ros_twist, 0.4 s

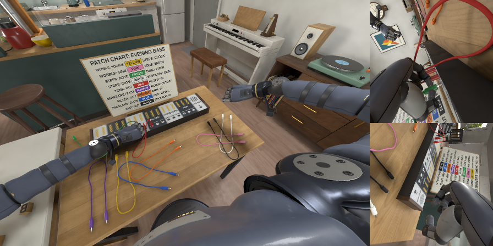R 505 -439 174, 70 -12 -70, 17 99 0, 10, tips 17 29 106, 17 65 108, 6 44 74, -10 41 66, -22 40 59. L 582 47 78, 86 -34 -38, 36 93 0, 1, tips 17 -35 106, 19 -55 109, 6 -46 63, -10 -43 56, -22 -42 50. Base. Camera 120 -29 605, 58 -24 -78, -38 -93 0

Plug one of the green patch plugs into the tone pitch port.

right_twist: {linear: {x: 0.000, y: 0.000, z: 0.000}, angular: {x: 0.00, y: 0.00, z: 0.00}}
right_gripper: {position: 0.010}
right_thumb: {thumb_x: 0.000, thumb_y: 0.000, thumb_z: 0.000}
right_index: {index_x: 0.000, index_y: 0.000, index_z: 0.000}
right_middle: {middle_x: 0.000, middle_y: 0.000, middle_z: 0.000}
right_ring: {ring_x: 0.000, ring_y: 0.000, ring_z: 0.000}
right_little: {little_x: 0.000, little_y: 0.000, little_z: 0.000}
left_twist: {linear: {x: 0.000, y: 0.000, z: -0.004}, angular: {x: 0.00, y: 0.00, z: 0.00}}
left_gripper: {position: 0.001}
left_thumb: {thumb_x: 0.000, thumb_y: -0.015, thumb_z: -0.008}
left_index: {index_x: 0.001, index_y: 0.011, index_z: -0.008}
left_middle: {middle_x: 0.000, middle_y: 0.000, middle_z: 0.000}
left_ring: {ring_x: 0.000, ring_y: 0.000, ring_z: 0.000}
left_little: {little_x: -0.001, little_y: 0.000, little_z: 0.003}
cmd_vel: {linear: {x: 0.000, y: 0.000}, angular: {z: 0.000}}
